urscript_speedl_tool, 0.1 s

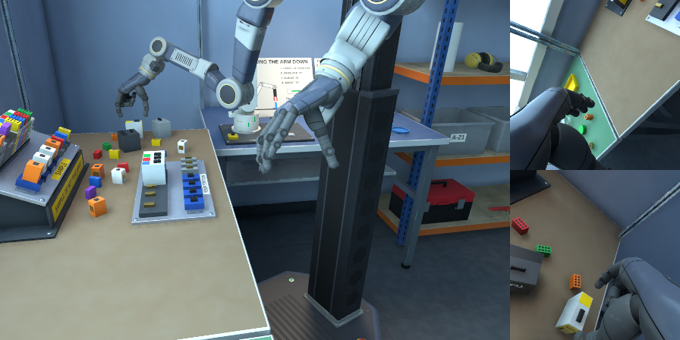R -406 359 1266, -1 100 0, -98 -1 -22, 44, tips 15 6 124, 15 87 125, 7 43 74, -10 41 66, -22 39 60. L 79 241 577, 8 92 -38, 98 0 19, 96, tips 15 12 123, 21 -106 124, 4 -106 125, -13 -107 122, -28 -104 102. Base. Camera 1244, 1 40 91, 100 -3 0

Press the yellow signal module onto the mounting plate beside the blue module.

speedl(in_tool([0.001, -0.002, 0.110, 0.02, -0.04, 0.04]), a=5) # right
rq_move(157) # right
set_thumb([0.000, 0.025, 0.000]) # right
set_index([0.005, -0.031, 0.000]) # right
set_middle([0.000, 0.000, 0.000]) # right
set_ring([0.000, 0.000, 0.000]) # right
set_little([0.000, 0.000, 0.000]) # right
speedl(in_tool([0.000, 0.000, 0.000, 0.00, 0.00, 0.00]), a=5) # left
rq_move(0) # left
set_thumb([0.000, 0.000, 0.000]) # left
set_index([0.000, 0.000, 0.000]) # left
set_middle([0.000, 0.000, 0.000]) # left
set_ring([0.000, 0.000, 0.000]) # left
set_little([0.000, 0.000, 0.000]) # left
set_base([0.000, 0.000, 0.00])
